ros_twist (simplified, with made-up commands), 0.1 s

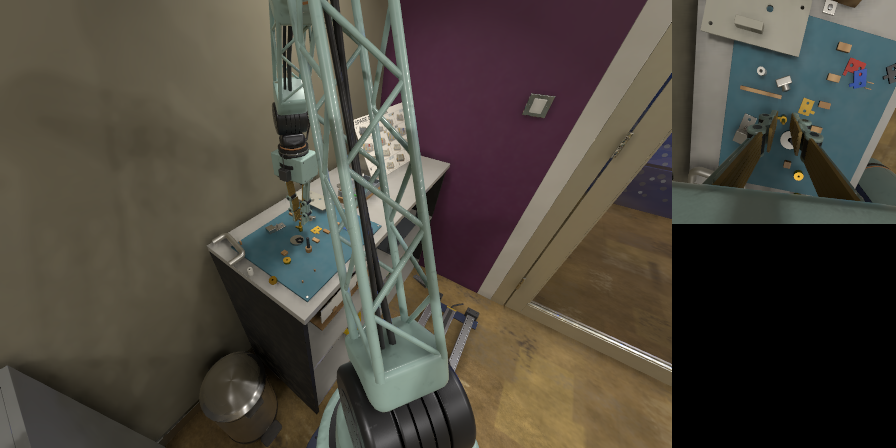R 566 -363 65, 0 0 -100, -100 -9 0, 26. Head -53 39. Camera 31 142 618, 46 -62 -63, -80 -60 0

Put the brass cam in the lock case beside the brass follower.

twist: {linear: {x: 0.001, y: 0.003, z: -0.067}, angular: {x: 0.00, y: 0.00, z: 0.00}}
gripper: {position: 0.026}
head: {pan: 0.00, tilt: 0.00}
